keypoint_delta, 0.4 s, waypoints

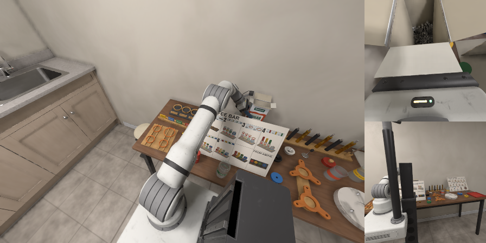R 474 620 651, 70 65 -31, -40 0 -92, 51. Base. Head -66 47. Camera 757, 0 73 68, 100 0 0

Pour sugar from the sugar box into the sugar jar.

R501540502500500496504500504 B500500500 E500500
